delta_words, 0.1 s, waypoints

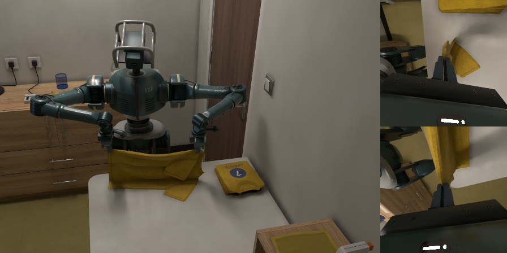R -362 1096 1585, -1 97 26, 3 26 -96, 4. L 74 1098 1603, -1 96 27, 5 27 -96, 5. Base. Camera 2077, 2 51 86, 100 -3 0

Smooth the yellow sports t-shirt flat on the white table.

R down 1 close 4 L right 1 down 1 near 1 open 2 B500500500
